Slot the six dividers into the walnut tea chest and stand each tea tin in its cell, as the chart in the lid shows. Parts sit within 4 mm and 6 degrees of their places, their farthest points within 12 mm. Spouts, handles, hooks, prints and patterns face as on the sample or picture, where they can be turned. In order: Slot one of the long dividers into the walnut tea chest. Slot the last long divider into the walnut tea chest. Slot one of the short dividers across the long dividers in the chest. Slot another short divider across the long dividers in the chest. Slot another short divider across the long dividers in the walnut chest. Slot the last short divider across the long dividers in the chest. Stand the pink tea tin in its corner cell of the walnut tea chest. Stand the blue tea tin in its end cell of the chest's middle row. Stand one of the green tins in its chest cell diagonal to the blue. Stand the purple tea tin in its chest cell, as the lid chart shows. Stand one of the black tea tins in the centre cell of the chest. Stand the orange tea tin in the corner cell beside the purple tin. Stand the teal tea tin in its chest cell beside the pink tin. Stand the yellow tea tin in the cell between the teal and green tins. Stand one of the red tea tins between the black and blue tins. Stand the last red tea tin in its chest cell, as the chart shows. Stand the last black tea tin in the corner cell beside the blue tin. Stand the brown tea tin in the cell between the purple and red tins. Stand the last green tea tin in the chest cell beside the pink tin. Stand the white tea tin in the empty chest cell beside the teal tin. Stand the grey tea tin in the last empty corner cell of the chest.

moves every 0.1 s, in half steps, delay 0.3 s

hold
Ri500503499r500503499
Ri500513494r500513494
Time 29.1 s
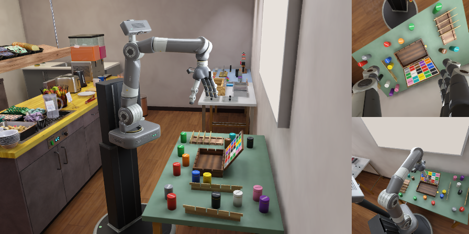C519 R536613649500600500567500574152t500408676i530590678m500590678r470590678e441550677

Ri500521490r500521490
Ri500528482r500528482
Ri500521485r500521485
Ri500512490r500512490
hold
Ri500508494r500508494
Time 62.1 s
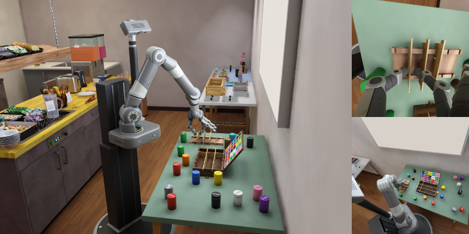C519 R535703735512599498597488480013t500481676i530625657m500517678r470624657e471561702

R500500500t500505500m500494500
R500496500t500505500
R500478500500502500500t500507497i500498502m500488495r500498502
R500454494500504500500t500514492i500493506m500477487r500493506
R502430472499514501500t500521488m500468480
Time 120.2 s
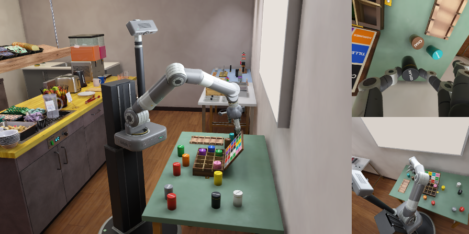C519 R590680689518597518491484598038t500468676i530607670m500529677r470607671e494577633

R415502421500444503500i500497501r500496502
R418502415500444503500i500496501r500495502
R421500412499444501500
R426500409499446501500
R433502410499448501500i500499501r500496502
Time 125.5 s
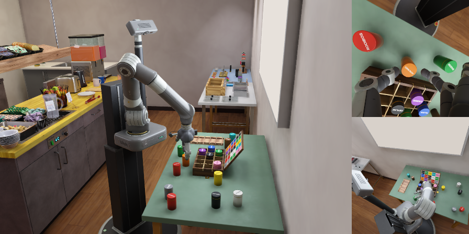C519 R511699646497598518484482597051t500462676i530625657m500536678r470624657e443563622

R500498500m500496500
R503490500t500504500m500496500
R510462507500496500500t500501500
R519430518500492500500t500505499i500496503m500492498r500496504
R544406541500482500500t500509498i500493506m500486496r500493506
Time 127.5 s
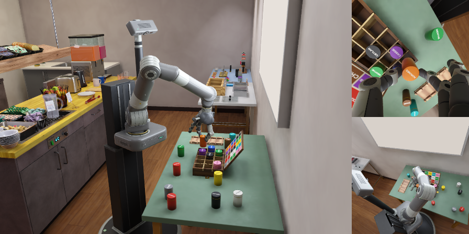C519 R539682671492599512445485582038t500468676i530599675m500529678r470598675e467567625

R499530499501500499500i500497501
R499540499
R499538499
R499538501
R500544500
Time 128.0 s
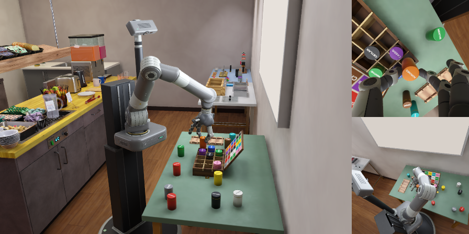C519 R539687671492599513446485582038t500468676i530596676m500529678r470595676e469569623

R500542500
R500532500
R500518500
hold
hold
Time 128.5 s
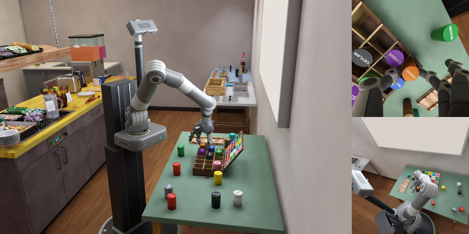C519 R539698671492599513445485582038t500468676i530595676m500529678r470595676e475573621

R500504500t500507498m500490497
Rt500502500m500497500
Rt500499500m500501500
Rt500497500m500501500
Rt500495500m500502499
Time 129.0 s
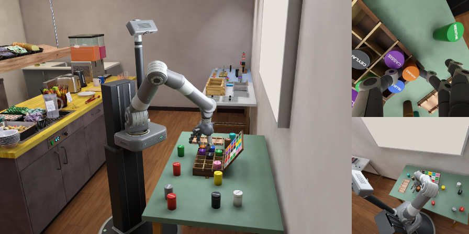C519 R539700671493599512445486583038t500469675i530595676m500530678r470595676e476573621

R500496500t500493500i500502499m500503499r500502499
R500470500501502501500t500490501i500515492m500506500r500515492
R504444504500506500500i500520489r500517491
R519436521499526499500t500496501i500522486m500503501r500516490
R540446540499548499500i500516489r500515490
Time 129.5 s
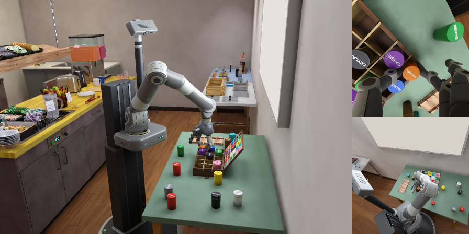C519 R539699671492599513446485583046t500465675i530596676m500534677r470596676e474572622

R557468553497564500500i500511491r500512491
R564490560497576500500r500511492
R566498564496580499500r500506495
R569500567496582499500i500502498
R570500568494584500500e557508562
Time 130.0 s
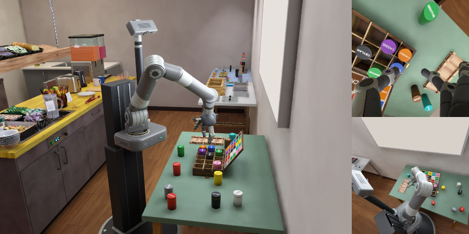C519 R549686680498599512483487598056t500459676i530622659m500538678r470621661e477566634

R570500568496584502500r500501499
R570500568497584500500
R572500567497584500500
R575500570497586503500
R577502572497590503500r500502498
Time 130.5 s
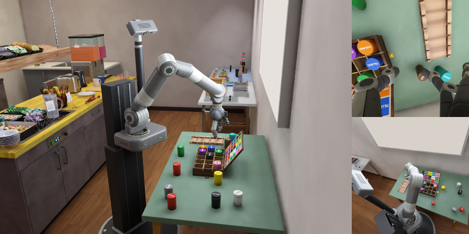C519 R568686698504600506558492581056t500459676i530625657m500538678r470624658e493569652

R576508571497588503500
R567522563499578501500
R553536549500562503500
R532544527500536500500
R513540509501514499500
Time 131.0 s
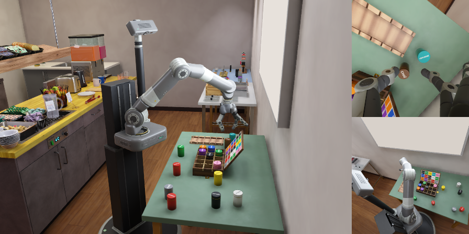C519 R589687717503600500599497511056t500459676i530625657m500538678r470623659e510581672

R501520501501504499500r500503497
hold
hold
hold
R499518499t500505500m500494500r500502498e507508493
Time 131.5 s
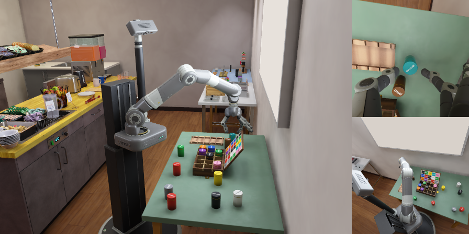C519 R595695723501600500599499487056t500459676i530625657m500538678r470623659e515587676

R497536500500498500500
R499538501t500505500
R500524500t500506500m500494500
R500510500t500506500m500494500
Rt500506500m500494500
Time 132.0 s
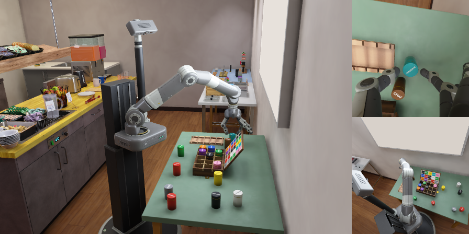C519 R594700723502600500599498488048t500463676i530625657m500534678r470622660e517590676

R500496500t500501500m500498500
R498486496t500504499i500498502m500493498r500502498
R494454486500510500500t500508498i500493506m500487496r500498501
R488422469500524500500t500510497m500484495r500494505
R475400441500544500500t500510497i500492506r500492506
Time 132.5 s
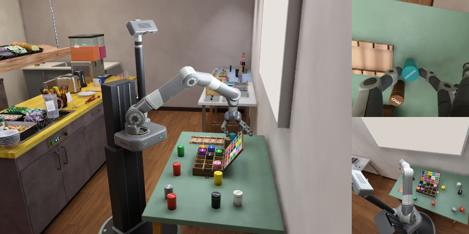C519 R594702723502600500599498488040t500467676i530625657m500530679r470621660e517590675

R465392415500562500500t500511497i500492506m500484495r500494504
R458388395500574500500i500492506r500495503
R455392390500580500500i500492505r500499501
R454410388500584503500i500492505r500502499
R454436388500584503500i500492505r500503498
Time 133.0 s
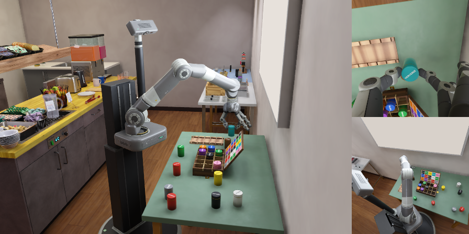C519 R588678708503600499587497451037t500468676i530615665m500529678r470608670e500571669

R457468385500582503500i500492505
R455490387500582503500i500492505
R455500387500584503500i500493504r500499500
R457500388499582501500
R455502387499582501500r500497502
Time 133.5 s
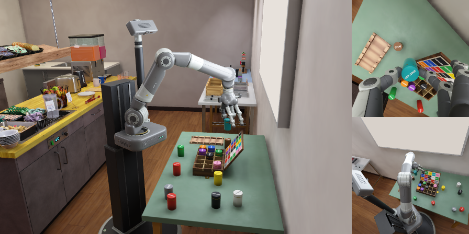C519 R576660677501600499527498404037t500468676i530603672m500529678r470608671e481559665

R455508387500582500500r500495503
R457530388500582500500
R458554395499578501500i500499500r500498501e501504473
R467578415499562501500r500499500
R475590436500546500500i500499500r500499500
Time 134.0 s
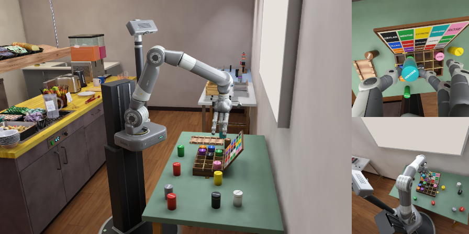C519 R564662646500600499449499414037t500468676i530598675m500529678r470604673e473556661

R485572467500526500500i500498501r500498501
R494544489497508500500r500496502
R499520499
R500506500499500499500
hold
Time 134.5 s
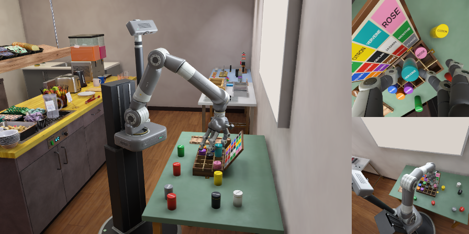C519 R557681628499600500417499445037t500468676i530596676m500529678r470601674e478560655

Rr500498501
R500502503
R500518503
R497534503500498503500
R499538501
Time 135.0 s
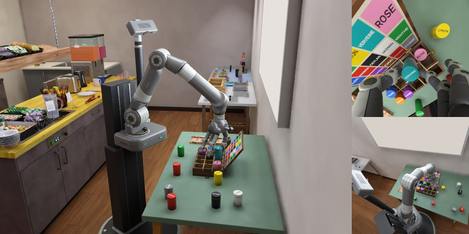C519 R557683628499600499417499445037t500468676i530595677m500529678r470597676e479560655

R500536500
R499540501
R499546501
R500540500
R500526500
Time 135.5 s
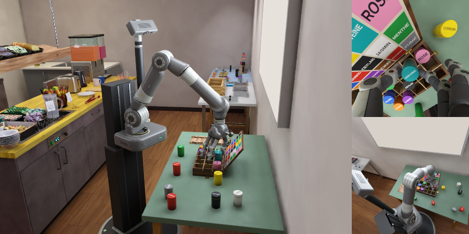C519 R556691629498600499417498444037t500468676i530595677m500529678r470597676e483562653

R499512499
hold
R500500500
hold
Rt500508498m500488497
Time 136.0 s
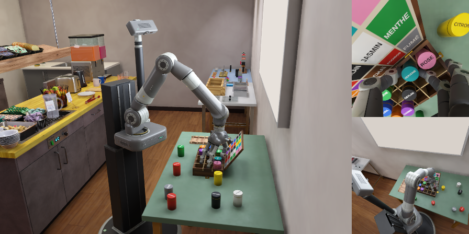C519 R556700629498600499417498444037t500468676i530595677m500529678r470597676e487565652

Rt500503499m500496499
R500502500t500499500m500501500
Rt500498500m500502500
Rt500496500m500503500
Rt500495500m500504500
R499494499t500492500i500515492m500508500r500514492
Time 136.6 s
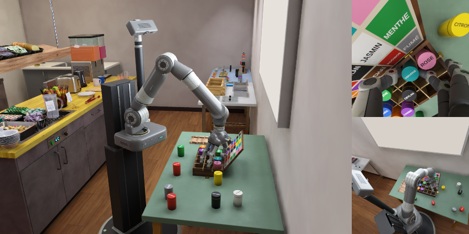C519 R556700629498600499417498444040t500467676i530595677m500530678r470597676e487565652

R499474499t500495500i500520488m500506500r500517490
R498454496500504500500i500521487r500516490
R497450480500514500500i500516489r500515489
R496460458500528500500i500512491r500513490
R493478425500546500500i500508494r500510492
